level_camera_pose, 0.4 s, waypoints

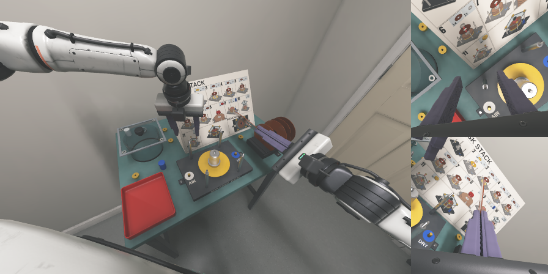R 176 299 327, -38 21 90, 63 -65 42, 1. L -69 346 375, 1 97 26, 100 0 -4, 65. Base. Head 15 45. Camera 1369, 0 71 71, 100 0 0
R544575332462521590563435542001 L483587344501597526600500496065 B500500500 E500500

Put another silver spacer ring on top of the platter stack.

R523582321457504590516402513000 L473587348501597525600500496065
